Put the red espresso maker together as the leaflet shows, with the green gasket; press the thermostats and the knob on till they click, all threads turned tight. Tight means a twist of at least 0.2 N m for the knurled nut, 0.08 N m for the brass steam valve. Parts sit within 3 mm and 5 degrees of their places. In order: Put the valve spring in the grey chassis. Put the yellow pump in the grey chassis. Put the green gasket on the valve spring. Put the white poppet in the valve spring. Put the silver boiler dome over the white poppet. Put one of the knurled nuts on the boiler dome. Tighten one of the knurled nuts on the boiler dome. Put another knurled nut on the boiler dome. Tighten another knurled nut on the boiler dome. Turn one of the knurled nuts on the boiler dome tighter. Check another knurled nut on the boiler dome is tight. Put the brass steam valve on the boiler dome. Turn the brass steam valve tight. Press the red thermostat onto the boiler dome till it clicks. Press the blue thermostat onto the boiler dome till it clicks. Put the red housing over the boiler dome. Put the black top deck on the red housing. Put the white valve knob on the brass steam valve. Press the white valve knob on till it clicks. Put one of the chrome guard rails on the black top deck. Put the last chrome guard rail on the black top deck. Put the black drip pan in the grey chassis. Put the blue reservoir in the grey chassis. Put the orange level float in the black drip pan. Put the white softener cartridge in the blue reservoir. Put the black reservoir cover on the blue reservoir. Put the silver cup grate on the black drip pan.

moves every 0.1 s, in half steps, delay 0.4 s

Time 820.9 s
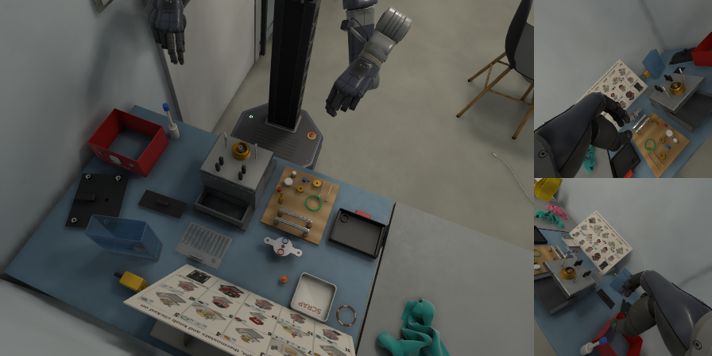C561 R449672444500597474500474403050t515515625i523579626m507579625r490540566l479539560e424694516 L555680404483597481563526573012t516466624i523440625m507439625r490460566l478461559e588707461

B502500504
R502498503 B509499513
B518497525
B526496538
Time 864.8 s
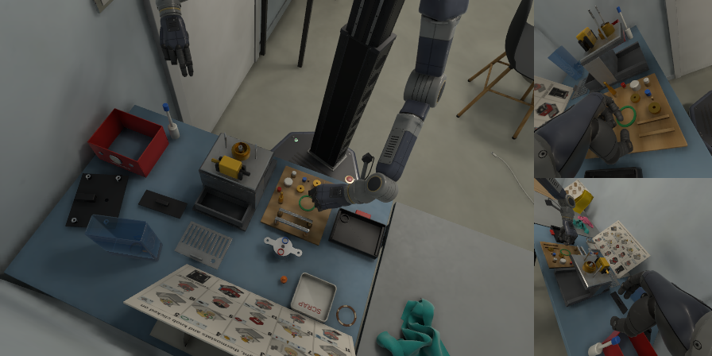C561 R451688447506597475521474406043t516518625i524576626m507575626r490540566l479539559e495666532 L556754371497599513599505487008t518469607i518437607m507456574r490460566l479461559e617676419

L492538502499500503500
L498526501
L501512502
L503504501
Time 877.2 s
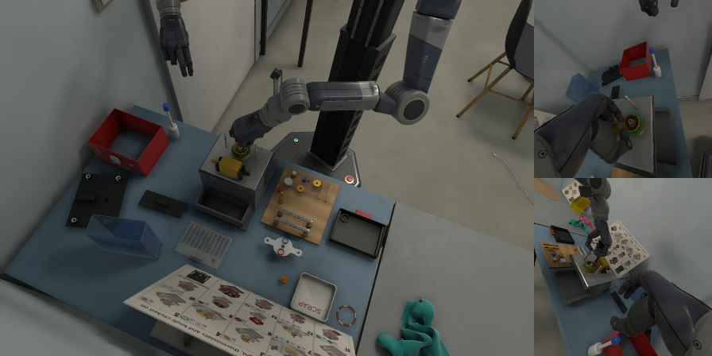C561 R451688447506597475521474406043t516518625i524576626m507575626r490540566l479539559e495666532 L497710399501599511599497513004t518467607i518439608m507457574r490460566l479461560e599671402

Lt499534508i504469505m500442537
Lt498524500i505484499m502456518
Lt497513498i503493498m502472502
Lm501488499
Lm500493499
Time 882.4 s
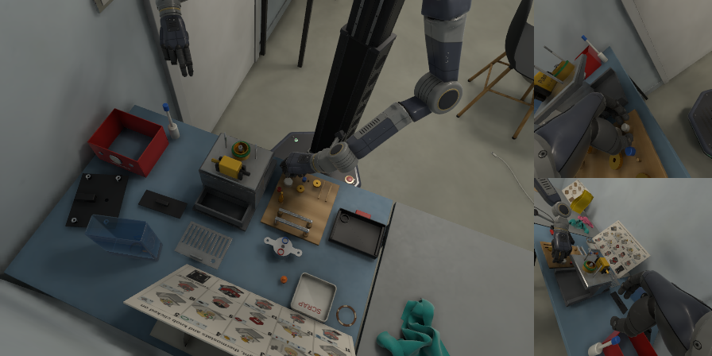C561 R451688447506597475521474406043t516518625i524576626m507575626r490540566l479539559e495666532 L536757398493600503592507461024t515473624i524434625m506433625r490460566l479461560e623672413

Lt500496500i500505500m500505500
Lt500496500i500505500m500505500
Lt500501500i500506500m500500499
Li500506500
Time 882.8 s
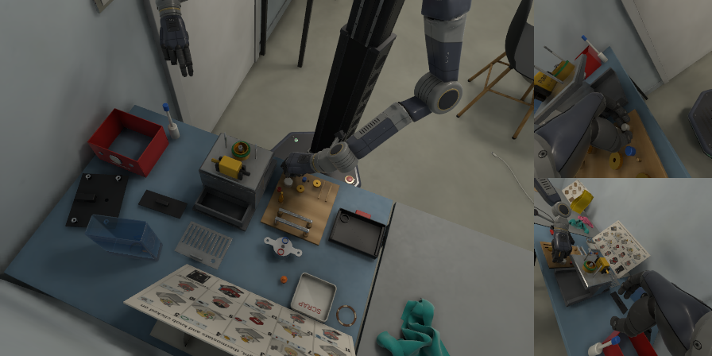C561 R451688447506597475521474406043t516518625i524576626m507575626r490540566l479539559e495666532 L536757398493600503592507461012t515467624i524440626m506440625r490460566l479461560e623672413

Lt500498499i500501499m500502499
Lt500492498i499502498m500505499r500500499l500500499
Lt501488497i498504498m500507499r500500497l501500497
L503500501500498500500m500506498
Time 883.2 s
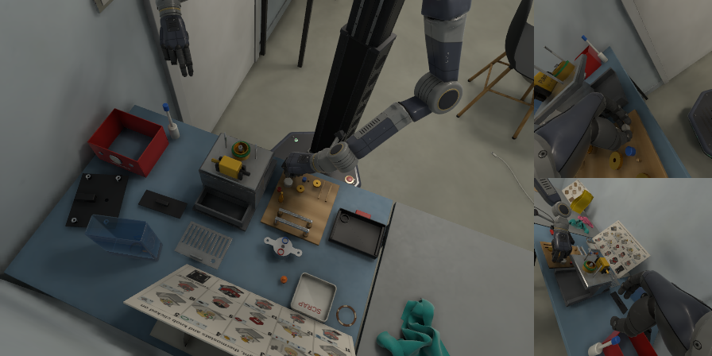C561 R451688447506597475521474406043t516518625i524576626m507575626r490540566l479539559e495666532 L535757398493600503592507461009t515467625i524445626m506441625r490460566l479461560e623672413

Li499505498r500500497
Lm499507497r500500497l501500497
hold
Lr500500497
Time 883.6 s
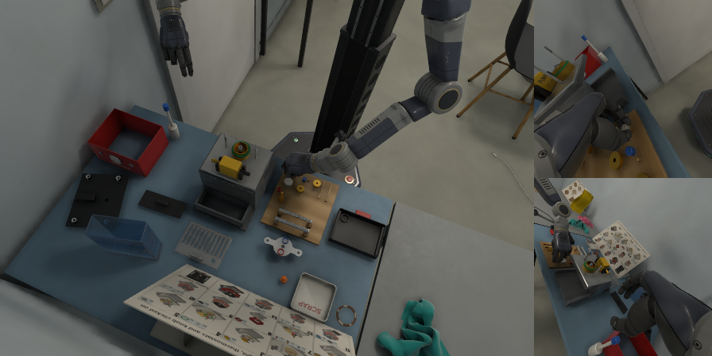C561 R451688447506597475521474406043t516518625i524576626m507575626r490540566l479539559e495666532 L536757398493600503592507462006t515465624i523445625m506441626r490460564l479461558e623672413

Li499504499m500507497r500500497l500500498
L503486501
L502462499r500499497l500500498
L500434500
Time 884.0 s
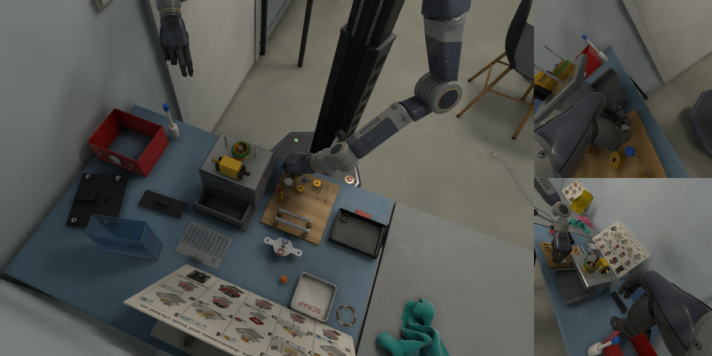C561 R451688447506597475521474406043t516518625i524576626m507575626r490540566l479539559e495666532 L536757398493600503592507462006t515465624i524446625m506442626r490460561l479461555e623672413

L501412502t500489497l500499499
L504400502500496500500m500508496r500499499l500499499
L503398501500490500500t500487496
L498398501500482500500t501486495i499505498m500509495r499499499l500499499
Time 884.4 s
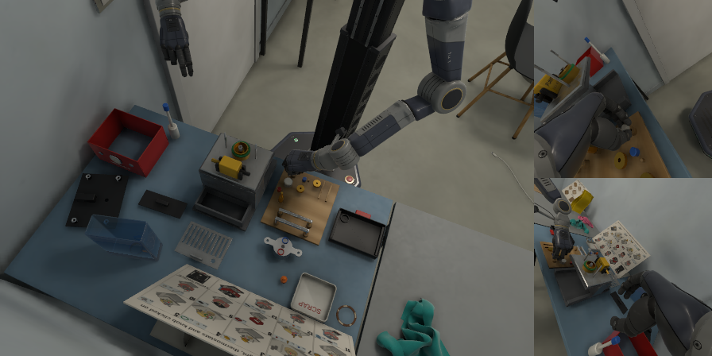C561 R451688447506597475521474406043t516518625i524576626m507575626r490540566l479539559e495666532 L535749398493600503592507462006t515465624i524446625m506442626r490459558l479461553e627671412

L495398503502474499500r499499499
L490400503502472499500l500499499
L480402502500472500500m499509496r500499499e488514519
L460412502500470500500
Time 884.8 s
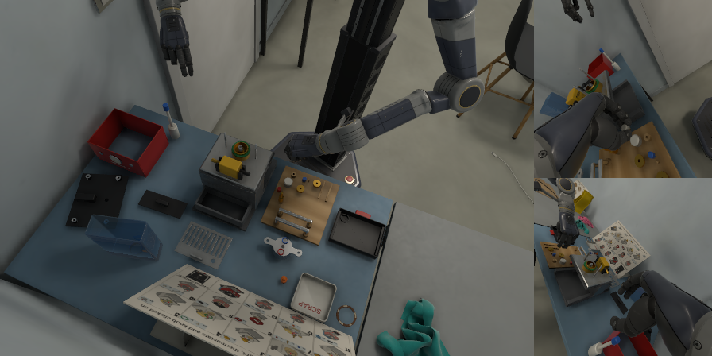C561 R451688447506597475521474406043t516518625i524576626m507575626r490540566l479539559e495666531 L535726398493600502595507469006t515465624i524446625m507442625r490458557l478460552e635667410

L437428503500470500500
L429450504500474500500
L434472505500478500500
L441486506500480500500e445504476
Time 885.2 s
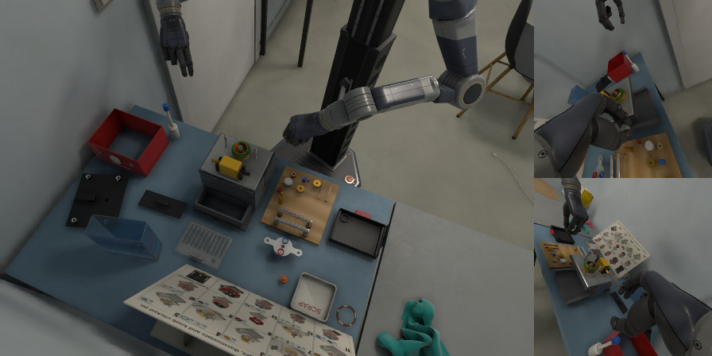C561 R451688447506597475521474406043t516518625i524576626m507575626r490540566l479539559e495666532 L530705398493600500599507491005t515465624i524446625m507442625r490457556l478459551e632670414

L437488503500480500500e458484425
L425484501498478501500e442470402
L416488502499476503500
L419518503499472503500i499503499
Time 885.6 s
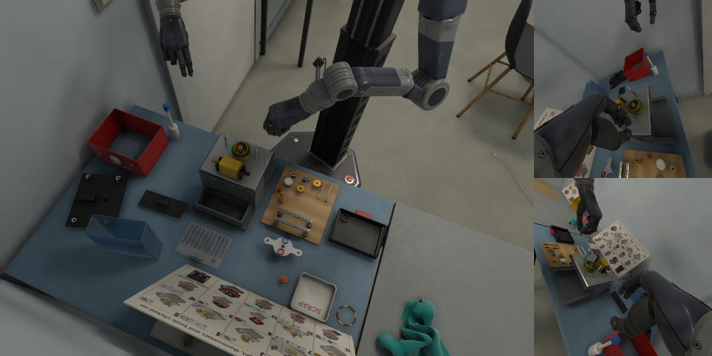C561 R450688447506597475521474406043t516518625i524576626m507575626r490540566l479539559e495666532 L515697399494600500599506509005t515464624i524446625m506442625r490457556l478459551e615675415

L431552505499472503500
L461570504499482503500m499510495
L488572502499490503500
L500556500
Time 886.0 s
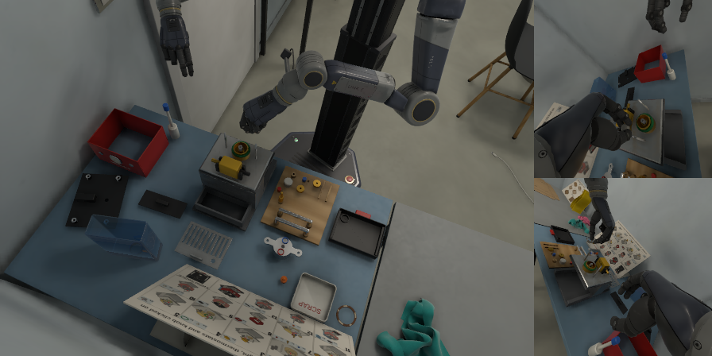C561 R451688446506597475521474406043t516518625i524576626m507575626r490540566l479539559e495666531 L497697399494600498596506528005t515464624i524446625m506442625r490457556l478459551e600670400

L504532500
L504514500
Lt499487496
hold
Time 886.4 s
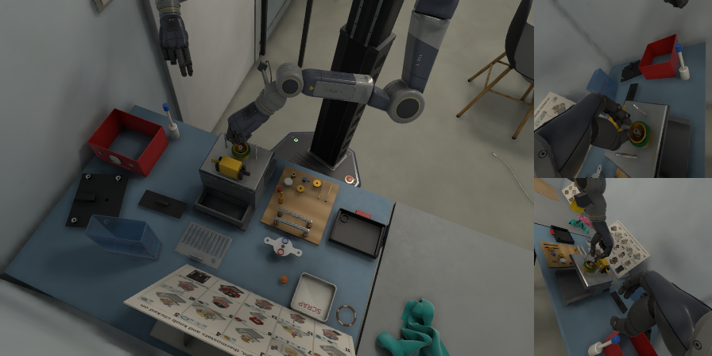C561 R451688447506597474521474406043t516518625i524576626m507575626r490540566l479539559e495666532 L491712400493600497592507537005t516464624i524446625m506442625r490457556l478459551e597672404

hold
hold
hold
L502500499t498488496m500510495
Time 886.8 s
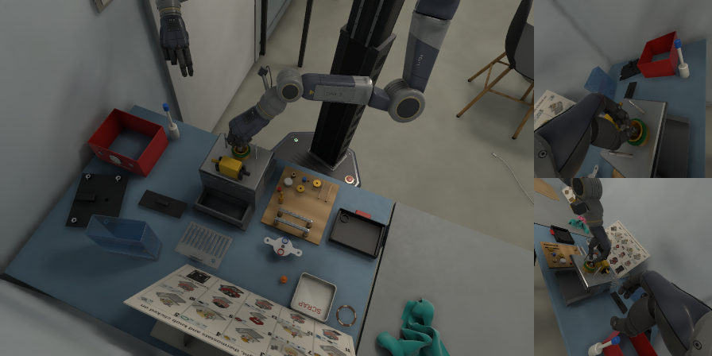C561 R451688447506597475521474406043t516518625i524576626m507575626r490540566l479539559e495666532 L491713400493600497593507537004t516463624i524447625m506442625r490457556l478459551e598672405

L500502500499500498500
L498504501
L498506501499500498500
L501506502
L503508501t497488495i500500499
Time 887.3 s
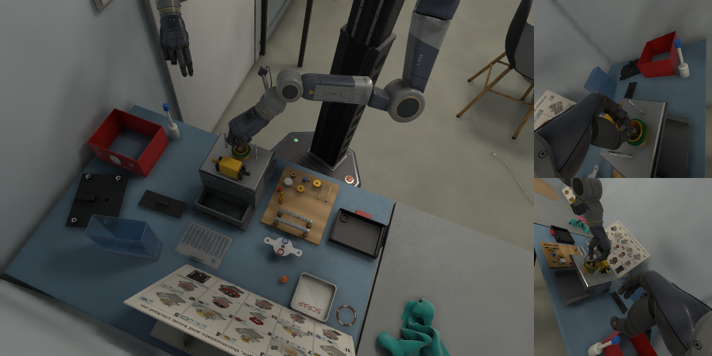C561 R451688447506597475521474406043t516518625i524576626m507575626r490540566l479539559e495666532 L491713400494600497593507537003t516463624i524447625m506443625r490457556l478459551e597672404

L503508501
L503510501
L504512500
L502500499500500500500
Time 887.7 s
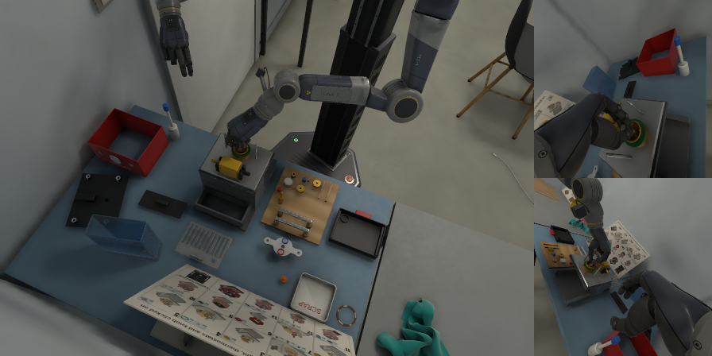C561 R451688447506597475521474406043t516518625i524576626m507575626r490540566l479539559e495666532 L490715400494600497593507537005t516464624i524447624m506442625r490457556l478459551e596671404

L502498499
hold
hold
L505500502
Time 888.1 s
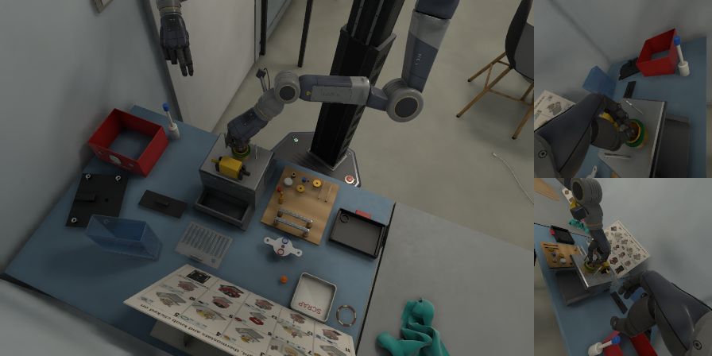C561 R451688447506597474521474406043t516518625i524576626m507575626r490540566l479539559e495666532 L490715400494600496593507537005t516464624i524447624m507442625r490457556l478459551e596671404

hold
hold
Lt496487496i499501501m499511495
L503500501
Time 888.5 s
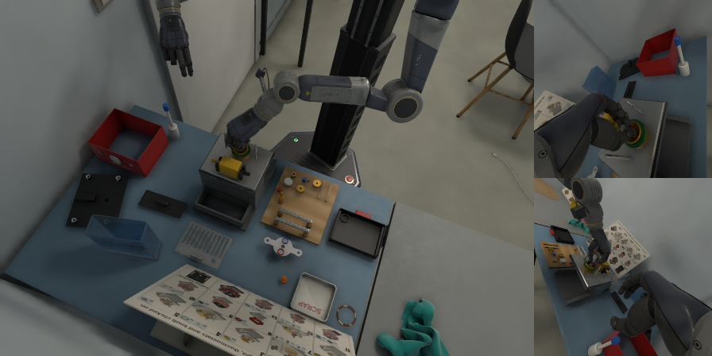C561 R451688447506597475521474406043t516518625i524576626m507575626r490540566l479539559e495666532 L490715400494600496593507537005t516464624i524447624m507442625r490457556l478459551e596672404

L505496502499498498500
L506498503
L505502504498500501500
L505506504
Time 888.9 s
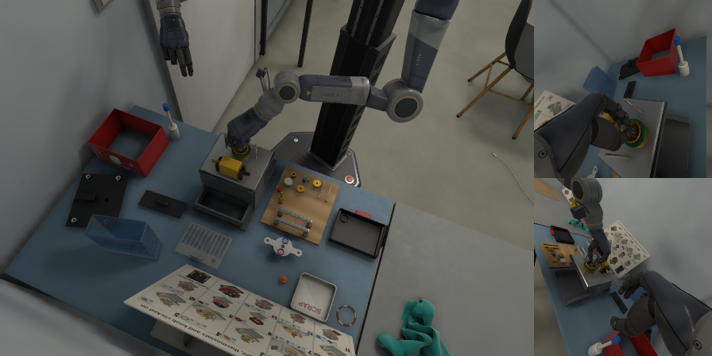C561 R451688447506597475521474406043t516518625i524576626m507575626r490540566l479539559e495666532 L490715400494600496593507537005t516464624i523447625m506442625r490457556l478459551e596672404

L504510502
L503514501
L503498498
L502492499
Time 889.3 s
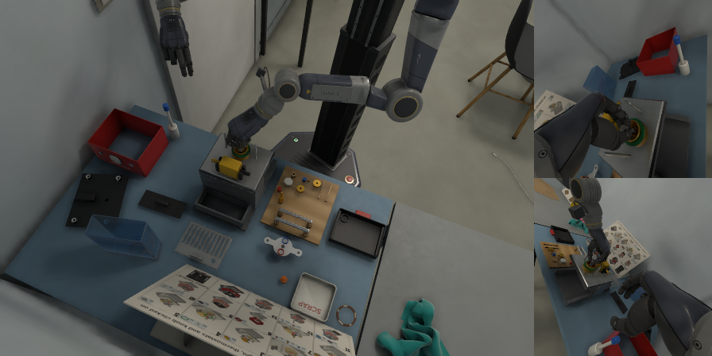C561 R451688447506597475521474406043t516518625i524576626m507575626r490540566l479539559e495666532 L491715400494600495592507537005t515464624i523447625m506441625r490457556l478459551e597672405

hold
hold
hold
hold
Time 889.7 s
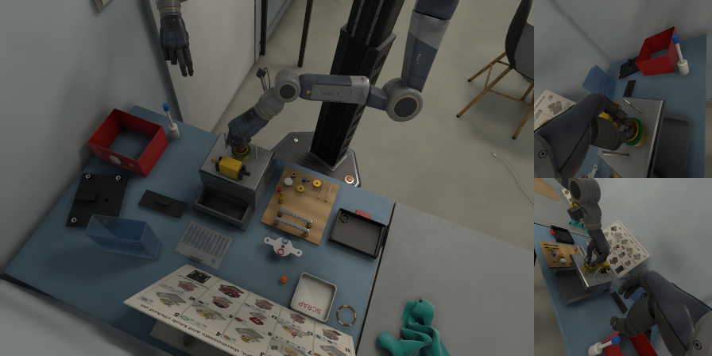C561 R451688447506597475521474406043t516518625i524576626m507575626r490540566l479539559e495666532 L491715400495600495592507538005t515464624i523447625m506441625r490457556l478459551e597672405

hold
Lt496487495i500501499m500512494
hold
hold
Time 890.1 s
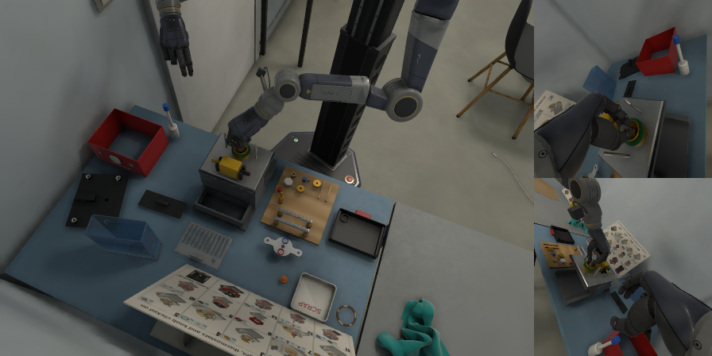C561 R451688447506597474521474406043t516518625i524576626m507575626r490540566l479539559e495666532 L491715400495600495592507538005t515464624i523447625m506441625r490457556l478459551e597672405

L503494501
L503492501
L503496501
L500502500
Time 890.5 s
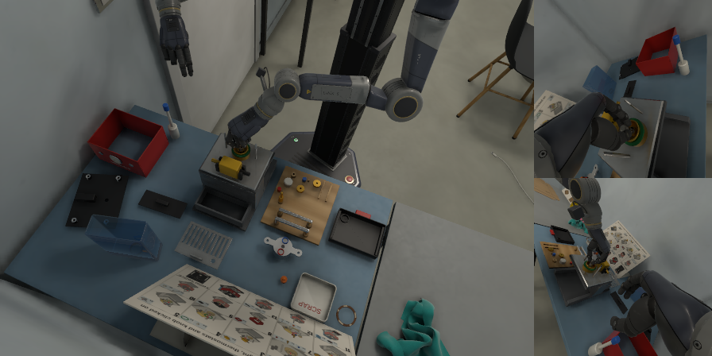C561 R451688447506597475521474406043t516518625i524576626m507575626r490540566l479539559e495666532 L491715400495600495592507538005t514465624i523448624m507441625r490457556l478459551e597672405

L500508500
L503510501
L504510500501500497500
L504510500t499485495i500499500m498512495
